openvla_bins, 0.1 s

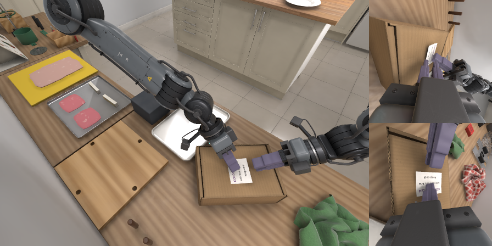R 144 126 519, 51 80 31, 12 30 -95, 0. L 210 118 504, -84 35 41, -54 -50 -68, 12. Base. Camera 1446, -1 -61 -79

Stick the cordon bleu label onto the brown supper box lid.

128 128 128 128 128 128 3 129 128 128 128 128 128 33 128 128 128
